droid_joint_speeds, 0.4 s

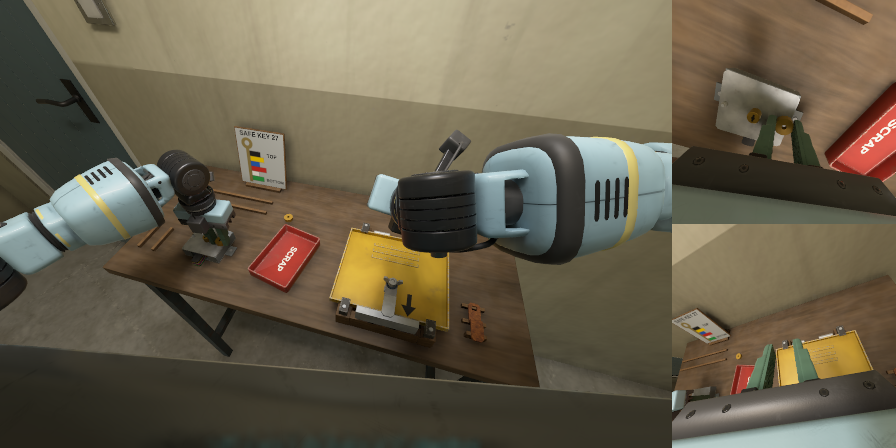R joints 105 29 -94 129 -139 95 -67, 461 -78 1101, 76 0 -65, -16 -97 -19, 26. L joints 73 48 -71 86 71 -86 -148, 503 326 895, 0 0 -100, -7 -100 0, 22. Torso joints 499. Base. Camera 116 5 1421, 66 5 -75, 7 -100 0

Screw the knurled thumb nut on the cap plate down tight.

[0.00, 0.00, 0.00, 0.00, 0.00, 0.00, 0.00, 0.77, 0.01, 0.00, -0.01, 0.00, 0.01, 0.01, -0.21, 0.87, 0.000, 0.000, 0.000, 0.000]
